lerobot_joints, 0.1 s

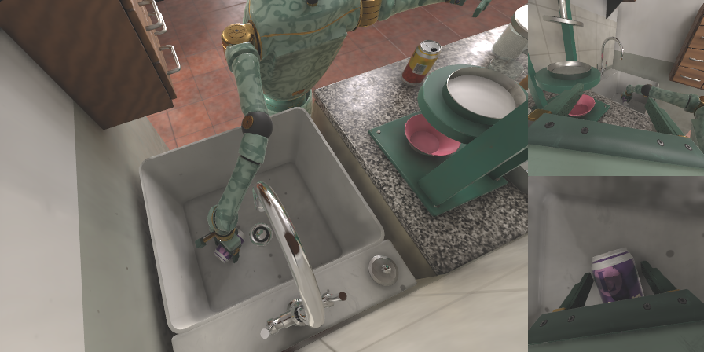R joints 107 6 126 52 -91 -48 -160, 680 -529 29, 22 -21 -95, -90 -43 -12, 85. L joints 123 82 -57 124 147 -48 173, 487 197 592, 46 -88 -12, -89 -45 -10, 110. Torso joints 94. Camera 905 -428 934, -44 14 -89, 38 93 -5
{"right_j1.pos": 107.2, "right_j2.pos": 6.1, "right_j3.pos": 126.5, "right_j4.pos": 51.7, "right_j5.pos": -91.1, "right_j6.pos": -48.1, "right_j7.pos": -159.7, "right_grip.pos": 78, "left_j1.pos": 123.4, "left_j2.pos": 81.5, "left_j3.pos": -57.2, "left_j4.pos": 124.1, "left_j5.pos": 147.1, "left_j6.pos": -47.9, "left_j7.pos": 173.3, "left_grip.pos": 100, "t1.pos": 94.3}

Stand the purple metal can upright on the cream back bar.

{"right_j1.pos": 107.3, "right_j2.pos": 6.0, "right_j3.pos": 126.5, "right_j4.pos": 52.0, "right_j5.pos": -91.0, "right_j6.pos": -48.0, "right_j7.pos": -160.0, "right_grip.pos": 74, "left_j1.pos": 123.3, "left_j2.pos": 81.6, "left_j3.pos": -57.2, "left_j4.pos": 124.1, "left_j5.pos": 147.1, "left_j6.pos": -47.8, "left_j7.pos": 173.3, "left_grip.pos": 100, "t1.pos": 94.3}
